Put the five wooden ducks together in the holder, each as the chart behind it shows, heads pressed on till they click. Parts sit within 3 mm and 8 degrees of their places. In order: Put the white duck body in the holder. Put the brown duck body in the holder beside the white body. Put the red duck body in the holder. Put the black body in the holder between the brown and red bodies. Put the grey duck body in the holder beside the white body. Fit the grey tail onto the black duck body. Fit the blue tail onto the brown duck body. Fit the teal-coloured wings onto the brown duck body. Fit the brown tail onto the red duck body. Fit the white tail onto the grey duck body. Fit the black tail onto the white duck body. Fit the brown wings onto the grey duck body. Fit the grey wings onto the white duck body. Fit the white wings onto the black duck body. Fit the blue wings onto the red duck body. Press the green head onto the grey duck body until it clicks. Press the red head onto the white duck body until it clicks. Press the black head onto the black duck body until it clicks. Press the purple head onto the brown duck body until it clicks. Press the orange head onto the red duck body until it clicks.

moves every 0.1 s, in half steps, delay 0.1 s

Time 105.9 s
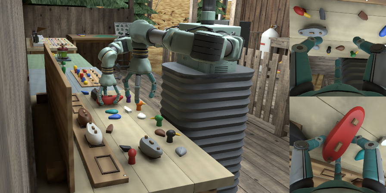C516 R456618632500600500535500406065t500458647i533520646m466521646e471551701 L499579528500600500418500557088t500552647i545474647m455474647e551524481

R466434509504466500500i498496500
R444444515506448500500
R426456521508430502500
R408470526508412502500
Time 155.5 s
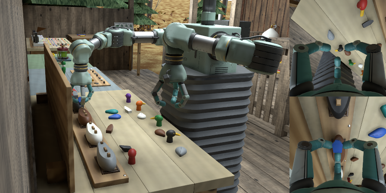C516 R434603573500600500599500484026t500478632i518510632m483510632e465534637 L528579501500600500402500480039t500528632i523486632m476486633e591529471

R504508506
R506516508498500502500
R506522508
R504520508
R502514504t500502499i499499500
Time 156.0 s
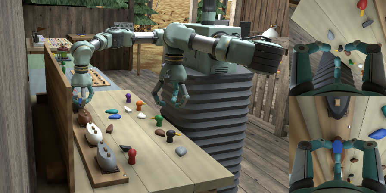C516 R434605574499600499599501484026t500478632i518510632m483510632e464536638 L528579501500600500402500480039t500528632i523486632m476486633e591529471

R502512504
R502508502
R502506502
hold
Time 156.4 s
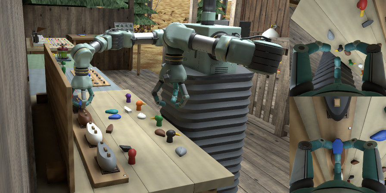C516 R434608574499600499599501484025t500479632i518510632m483510632e464537639 L528579501500600500402500480039t500528632i523486632m476486633e591529471

R502500504
hold
hold
hold
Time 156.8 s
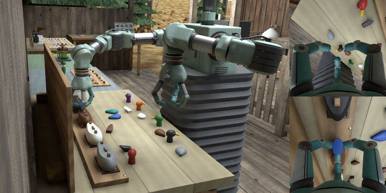C516 R434609574499600499599501484025t500479632i518510633m483510632e464538638 L528579501500600500402500480039t500528632i523486632m476486633e591529471

Rt500501500i499500500
Rt500499500i501500500m499500500
Rt500497500i502501500m498501500
Rt500496500i503502500m497502500
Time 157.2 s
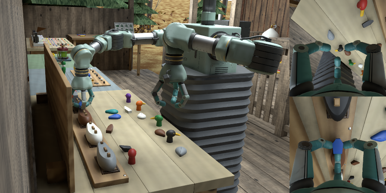C516 R434609574499600499599501484026t500479632i518511633m483510632e464538639 L528579501500600500402500480039t500528632i523486632m476486633e591529471

Rt500495500i504502500m496503500
Ri504502500m495503500
hold
Ri502501500
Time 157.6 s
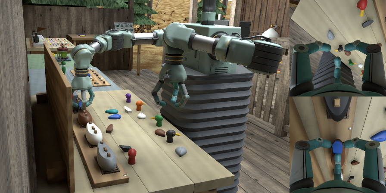C516 R434609574499600499599501484035t500474632i522513633m479512632e464538639 L528579501500600500402500480039t500528632i523486632m476486633e591529471

hold
hold
R502488502
R502476502
R502458502
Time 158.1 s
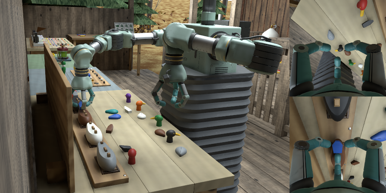C516 R434609574499600499599501484039t500473632i524514633m476513632e464538639 L528579501500600500402500480039t500528632i523486632m476486633e591529471

R504446504
R504448506
R506460508500496500500t500496501i503502500m497502501
R512472514500492500500t500493503i506504503m493504504
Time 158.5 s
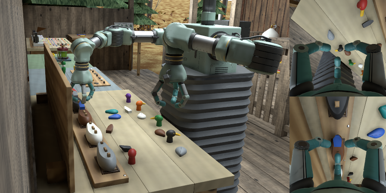C516 R434601574499600499599501484039t500473632i524514633m476514632e464533639 L528579501500600500402500480039t500528632i523486632m476486633e591529471

R522484524500484500500m494504504
R543498545500466500500
R565512567500448498500
R586530589500430498500
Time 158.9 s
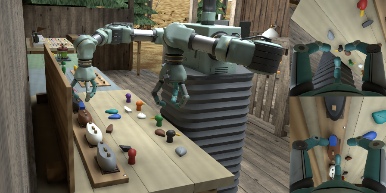C516 R438599578499600499600501496053t500466635i530517636m470517636e463531644 L528579501500600500402500480039t500528632i523486632m476486633e591529471

R600544604502418498500
R606556608502414498500
R606560606502414498500
R594560596500424498500
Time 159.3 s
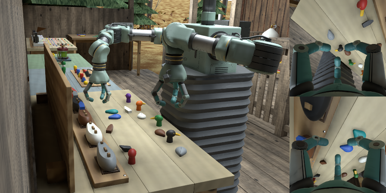C516 R453606593499600499593501538053t500466635i530517636m470518636e461532660 L528579501500600500402500480039t500528632i523486632m476486633e591529471

R581554579500436498500
R557546557500454498500
R537532537500470500500
R520520520
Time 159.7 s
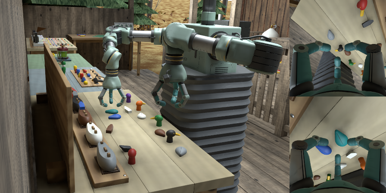C516 R465615605500600499574500567053t500466635i530517636m470518636e461535672 L528579501500600500402500480039t500528632i523486632m476486633e591529471

hold
hold
hold
hold
R500510504502500500500
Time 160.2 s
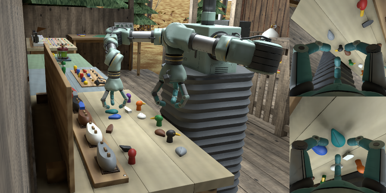C516 R467617606500600499571500570053t500466635i530517636m470518636e461536674 L528579501500600500402500480039t500528632i523486632m476486633e591529471

R500522504
R500534504
R500538502
R500534502
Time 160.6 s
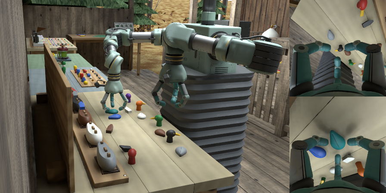C516 R467621607500600500571499570053t500466635i530517636m470518636e461538673 L528579501500600500402500480039t500528632i523486632m476486633e591529471

R502526502
R502514502
hold
hold
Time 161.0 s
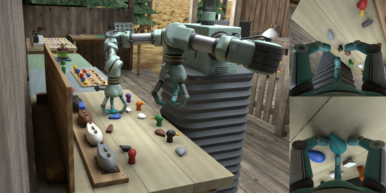C516 R467625607500600500571500570053t500466635i530517636m470517636e462541672 L528579501500600500402500480039t500528632i523486632m476486633e591529471

Rt500506498i495497497m504497497
hold
Rt500505498
Rt500501499i497498499m503498499
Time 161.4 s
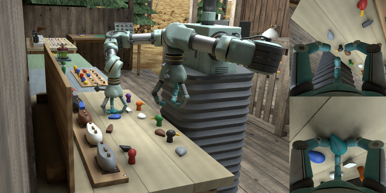C516 R467625607500600500571500570044t500471633i526515633m473515633e462542672 L528579501500600500402500480039t500528632i523486632m476486633e591529471

Rt500496501i499499499m501499499
Rt500505498i488493493m512493493
Rt500515493i478487485m522488485
Rt500514494i481489488m519490488
Rm518492490
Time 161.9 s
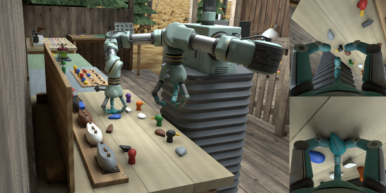C516 R467625607500600500571500570039t500471633i523513631m477512631e462542672 L528579501500600500402500480039t500528632i523486632m476486633e591529471

Rt500513494m518491489
Rt500514493i481489488m519491488
Ri480488487m520491488
hold
Rt500515492i479488486m521490486
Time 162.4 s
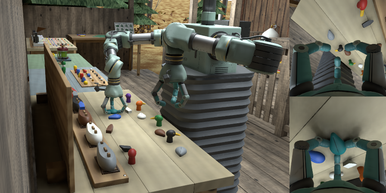C516 R467625607500600500571500570038t500472633i523513631m477512631e462542672 L528579501500600500402500480039t500528632i523486632m476486633e591529471

hold
Rt500516491i478487484m522490485
R500500502
Rt500517490i477486483m523489483
hold
Rt500518490i476485482m524489483
Ri476485481m525488482
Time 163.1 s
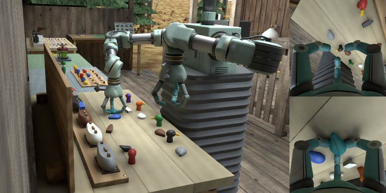C516 R467625607500600500571500570038t500472633i523513631m477512631e462542672 L528579501500600500402500480039t500528632i523486632m476486633e591529471

Rt500519489i475484480m525488481
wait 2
R502488502
R500476502
R498460498500504500500
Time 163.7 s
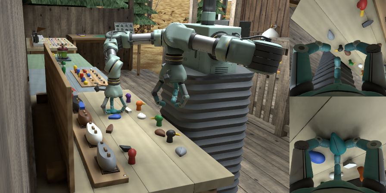C516 R467625607500600500571500570038t500472633i523513631m478512631e462542672 L528579501500600500402500480039t500528632i523486632m476486633e591529471

R494450492500508500500
R488440478500518500500
R479436462500528500500
R465432437500546500500
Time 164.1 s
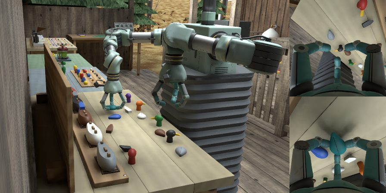C516 R466619605500600500574500567038t500472633i524513631m478511631e461538672 L528579501500600500402500480039t500528632i523486632m476486633e591529471

R451432415500562502500
R440436395500578502500
R432440381500588502500
R428446373500596502500
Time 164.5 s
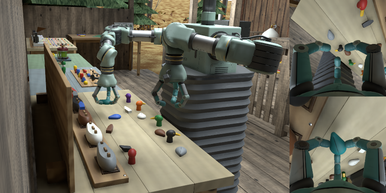C516 R459609593500600501590500543038t500472633i524513631m478511631e461533662 L528579501500600500402500480039t500528632i523486632m476486633e591529471

R426450371500596502500
R432460379500592502500
R438470393500582502500
R453484419500564502500t500520488m525489482
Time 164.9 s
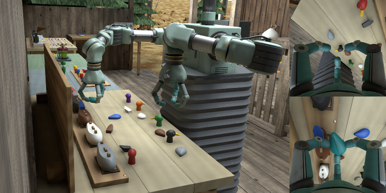C516 R447601573500600502600500492038t500472633i524513631m478511631e464532640 L528579501500600500402500480039t500528632i523486632m476486633e591529471

R467496443498544502500
R481508468498528502500
R488518482498516502500
R494528494
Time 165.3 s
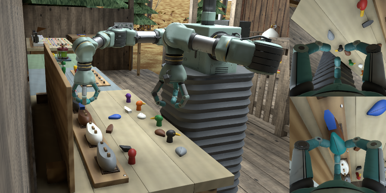C516 R440600561500600502593500463037t500472633i524513631m478511631e469533625 L528579501500600500402500480039t500528632i523486632m476486633e591529471

R498532498
R500526502
R502514502500500502500
R502504504
